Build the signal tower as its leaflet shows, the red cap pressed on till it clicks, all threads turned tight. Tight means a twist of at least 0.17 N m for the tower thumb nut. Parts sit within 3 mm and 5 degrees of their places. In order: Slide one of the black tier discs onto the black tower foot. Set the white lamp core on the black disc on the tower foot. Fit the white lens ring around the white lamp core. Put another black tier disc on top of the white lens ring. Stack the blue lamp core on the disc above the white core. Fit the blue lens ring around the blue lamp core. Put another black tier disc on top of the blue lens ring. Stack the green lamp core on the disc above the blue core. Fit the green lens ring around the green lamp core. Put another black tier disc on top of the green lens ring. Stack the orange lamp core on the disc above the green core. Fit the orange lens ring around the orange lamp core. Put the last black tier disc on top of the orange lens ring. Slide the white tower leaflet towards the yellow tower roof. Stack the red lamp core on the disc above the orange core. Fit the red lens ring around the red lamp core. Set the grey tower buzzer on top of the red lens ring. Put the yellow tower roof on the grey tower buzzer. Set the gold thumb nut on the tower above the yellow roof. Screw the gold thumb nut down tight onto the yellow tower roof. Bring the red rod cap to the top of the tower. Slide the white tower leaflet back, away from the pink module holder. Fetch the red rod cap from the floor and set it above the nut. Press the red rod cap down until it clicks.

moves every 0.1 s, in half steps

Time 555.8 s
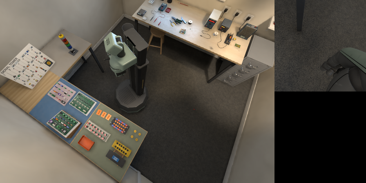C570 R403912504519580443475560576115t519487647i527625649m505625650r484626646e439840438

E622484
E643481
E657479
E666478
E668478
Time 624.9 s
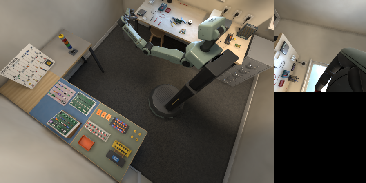C570 R492727544578544544456489589001t520541649i522567650m508553581r486550572e528745453

R498500499 B551501531
B554501534
B556502537
B559502540
B561502540
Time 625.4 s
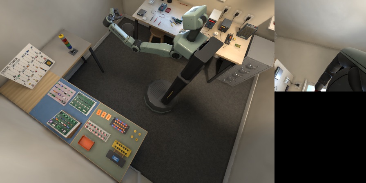C570 R450727547571544555444489582001t520541649i522567650m508553581r486550572e499745462

B563502541
B564502542
B564502543
R499500498 B565502545
B566503546
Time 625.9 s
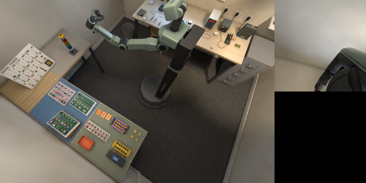C570 R402727543561544566431489571001t520541649i522567650m508553581r486550572e465745467

B566503546
B565502544
B564502543
Rt501506498m500500499 B563503544
Rr500500499 B561503543
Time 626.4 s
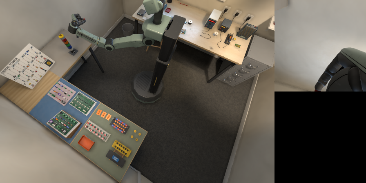C570 R355728530549544575419489558000t520541649i522567650m508553581r486550572e430745466

Rt501505499 B560502540
B557502538
Rm500500501 B554502538
B552502536
Rt501506498 B549502533
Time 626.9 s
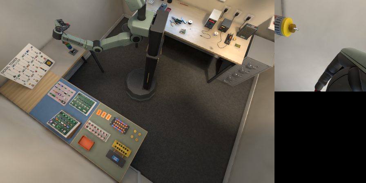C570 R317727513537544582412489546000t521541649i522568650m508553581r486550571e400745460

Rt501505499 B545502531
Rr500500501 B541501527
Rt501505499 B538501524
Rt501507498i501494498m500500499r500501500 B534501522
Rt501505499i501495499r500500499 B529501520
